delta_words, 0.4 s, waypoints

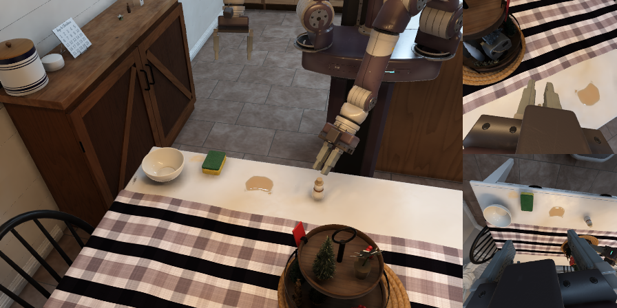R -35 597 1171, -7 93 -36, 100 8 0, 94. L 204 781 819, -51 73 -45, -65 1 76, 19. Camera 1729, -4 65 75, 100 7 0

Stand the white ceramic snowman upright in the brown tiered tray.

R right 0 tipaway 0 L right 47 down 82 away 86 tipnear 1 cw 5 open 56
